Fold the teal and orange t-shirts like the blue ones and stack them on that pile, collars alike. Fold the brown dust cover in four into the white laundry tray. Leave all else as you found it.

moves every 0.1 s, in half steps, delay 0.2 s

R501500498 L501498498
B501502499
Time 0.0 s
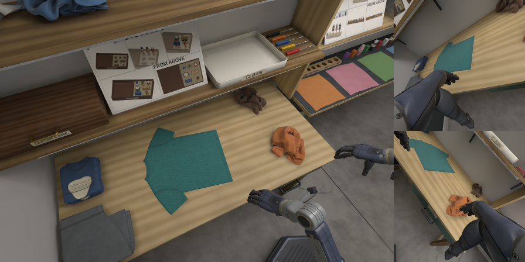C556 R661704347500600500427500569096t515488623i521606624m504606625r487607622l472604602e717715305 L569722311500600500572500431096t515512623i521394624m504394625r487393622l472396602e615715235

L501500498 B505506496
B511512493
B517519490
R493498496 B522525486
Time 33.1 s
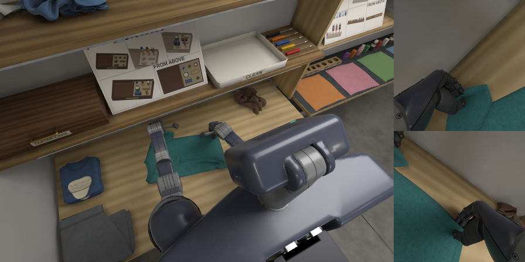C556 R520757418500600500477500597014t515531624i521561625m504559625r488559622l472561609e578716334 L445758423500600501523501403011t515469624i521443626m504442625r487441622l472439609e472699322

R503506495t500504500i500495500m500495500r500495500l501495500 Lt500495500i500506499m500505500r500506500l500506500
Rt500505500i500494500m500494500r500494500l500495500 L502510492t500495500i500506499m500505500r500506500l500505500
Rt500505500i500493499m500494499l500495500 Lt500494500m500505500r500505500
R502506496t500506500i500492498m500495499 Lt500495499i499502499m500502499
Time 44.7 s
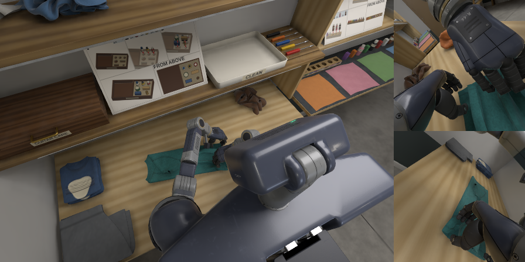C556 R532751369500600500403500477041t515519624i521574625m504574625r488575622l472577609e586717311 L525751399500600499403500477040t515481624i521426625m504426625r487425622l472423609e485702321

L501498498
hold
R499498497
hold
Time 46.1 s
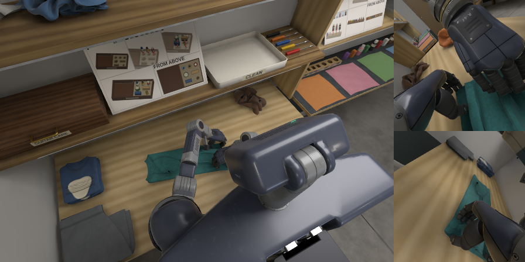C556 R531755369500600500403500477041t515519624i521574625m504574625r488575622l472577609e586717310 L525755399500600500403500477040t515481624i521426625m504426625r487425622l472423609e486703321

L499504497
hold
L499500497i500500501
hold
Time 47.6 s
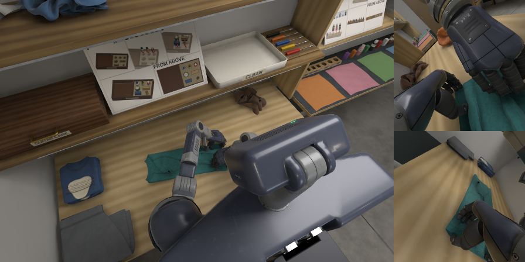C556 R531757369500600500403500477041t515519624i521574625m504574625r488575622l472577609e586717311 L524757399501600500403501477040t515481624i521426625m505426625r487425622l472423609e486703321

Rt500505500i500497500m500497501r500496500l500496500 Lt500496500i500502500m499504500r500505500l500505500
R498502499i500496500m501496500r500495500 L497504497t500495500i500503501m499505500
R496504498t500505500i500496500m500495500r500495500l500495500 L495504496r500505500l501505500
R495504497t500505500i500496500m500495500r500495500l500495500 L494504495t500496500i500504500m500505500r500505500l501505500
R495502497i500496500m500496500r500495500l500495500 L494504495t500496500i500506500m500505500r500505500l500505500
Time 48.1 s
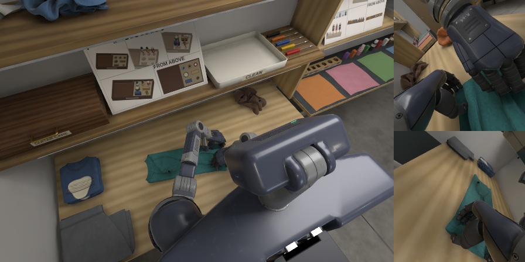C556 R531757369500600499403500477035t515522624i521572625m504572625r488572622l472574609e586717311 L524757399501600500403501476036t515479624i521427625m504429625r487429622l472427609e486703321

R496502498t500504500i500496500m500496500r500495500l500495500 L493506497t500496500m500505500r500505500l500505500
R496504498t500505500i500496500m500496500r500495500l500494500 L493506497t500496500i500505500m500505500r500505500l500505500
R496504498i500496500m500496500r500495500l500494500 L494506495t500496500i500506500m500505500r500506500l500505500
R497504497t500505500i500496500m500496501r500495500l501494500 L494506495t500495500i500506500m500505500r500506500l500505500
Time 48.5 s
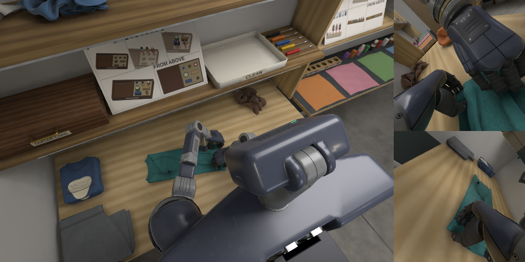C556 R530757369500600499403500477024t515527625i521566625m504567625r488565622l472567609e586717311 L523757398501600500403501477026t515474624i521432626m504435625r487436622l472434609e485703320

R495504496t500505500i500496500m500496501r500495500l501494500 L493506497t500495500i500506500m500505500r500506500l500505500
R495504496t500505500i500496500m500496501r500495500l500494500 L493506497t500495500i500507500m500505500r500506500l500505500
R496504498t500506499i500496500m500495500r500495500l500494500 L493506497t500494500i500507500m500505500r500506500l500505500
R496504498t500506499i500495500m500495500r500495500l500494500 L492506494t500494500i500507500m500505500r500506500l500505500
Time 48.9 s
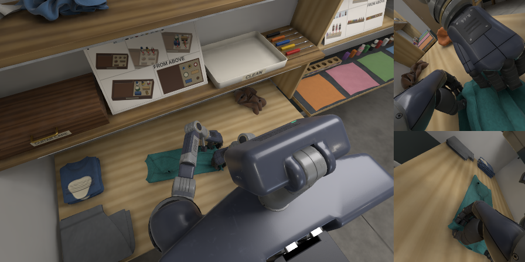C556 R528757369500600500403500477014t515532625i521561625m504561625r488559622l473559610e586717311 L522757398501600500403501477015t515470625i521437626m504441625r487443622l472440609e485703320

R497506497t500505500i500495500m500495500r500495500l500494500 L492506494t500494500i500508499m500505500r500506500l500505500
R497506497t500504500i500495500m500496500r500495500l500495500 L494508495t500493500i500509499m500506500r500505500l500505500
Rt500505500i500494500m500496500r500494500 L495508496t500493500i500504499m500506500l501505500
Rt500507499i500494499m500495500r500495500 Lt500491499m500506499
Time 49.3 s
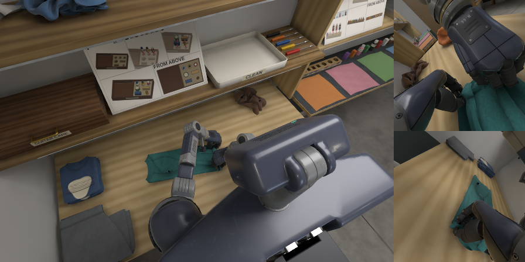C556 R527757369500600500403499477005t515536625i521556626m504556625r487553622l472551610e586717311 L521757398501600500403501476005t515465625i521444627m504447626r487451622l472447609e484703320

R501506498t500503499i500493498 Lt501480494i499513496m501506497
Rt501512497m500498499 Lt503466485i498520492m501510494
Rt503527490i499486495m501495497 L497506497t505456476i497526488m502514492
Rt505539481i498480491m501492495 Li497525488
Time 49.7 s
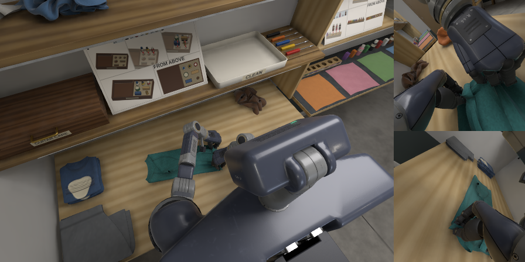C556 R527757368500600500403500477003t515535626i521553626m504553626r487548622l472549610e586717312 L521757398501600500403501476001t515464626i522447626m504448627r487453622l473451609e484703320

Rt505542478i497477489m501490495 Lm503513493
Lt505457477m504513493
Rt505541478
hold
hold
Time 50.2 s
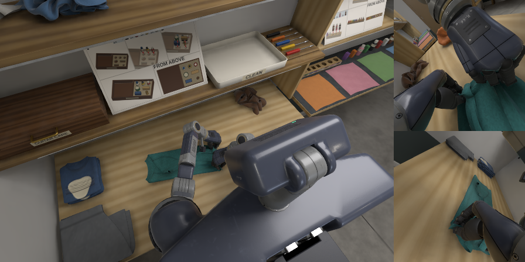C556 R527757369500600500403500477001t515538625i522553626m504554625r487549623l472549610e586717312 L520757398500600500403500476000t515462626i521446627m501449626r487453622l473451609e484703320

hold
Rm500489495
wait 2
Ri496477489
hold
Rt505542478
hold
R499504497i496476489 L499504497
R497496497 L495498496
R494486495 L489488495501502498500
R487474494i497475488 L485476495503502495500
R482466492 L481466493503500493500
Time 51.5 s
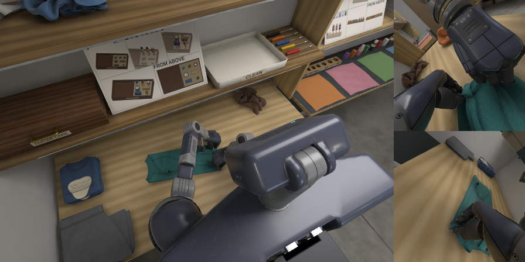C556 R527756368500600499403500477000t515539625i522554627m503554625r487548623l472549610e586717312 L520756398500600500403500477000t515462626i521446627m501449626r487453622l473451609e484704319

R477462492 L476462491501500494500
R473462492 L470462493502500492500
R470466493 L466464493503500488500
R466468493 L464468492503500488500
